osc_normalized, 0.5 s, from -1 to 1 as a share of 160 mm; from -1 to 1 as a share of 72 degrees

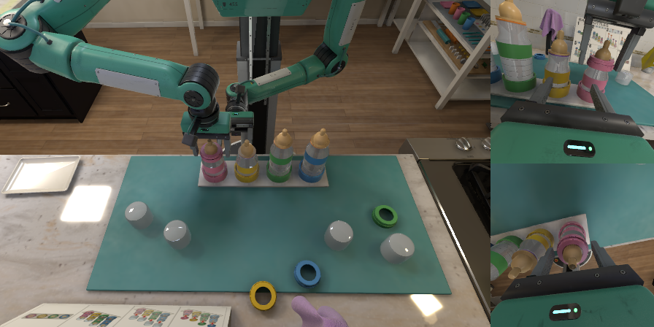R 449 -136 111, 0 0 -100, -4 -100 0, 74. L 394 -80 66, 100 0 -4, 0 -100 0, 76. Base. Camera 905 -28 668, -60 -3 -80, -2 100 -2

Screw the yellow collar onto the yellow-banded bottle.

[0.000, 0.000, -0.001, -0.001, 0.000, 0.714, -0.35, 0.009, 0.200, 0.000, 0.000, 0.000, 0.000, -0.38, 0.000, 0.000, 0.000]
